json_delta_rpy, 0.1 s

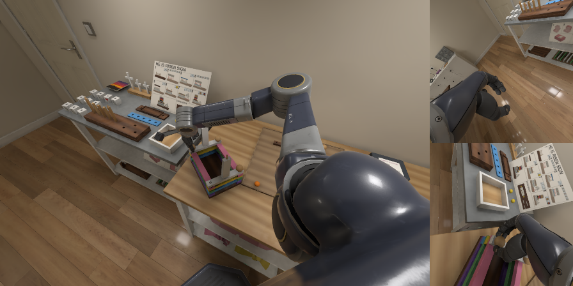R 559 -233 120, -16 -13 -98, 97 -21 -13, 21, tips 16 29 124, 24 63 125, 6 66 125, -10 43 56, -22 42 51. L 386 410 251, 0 0 -100, -99 -17 0, 32, tips 15 -23 124, 23 -70 125, 7 -70 125, -10 -40 66, -22 -39 59. Base. Head -34 46. Camera 100 -45 651, 57 -39 -72, -56 -83 0

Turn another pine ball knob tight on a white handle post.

{"right": {"position": {"x": 1.0, "y": 0.6, "z": -0.2}, "rotation": {"roll": -1.8, "pitch": -0.5, "yaw": -10.9}, "grip": 0.06}, "left": {"grip": 0.34}}
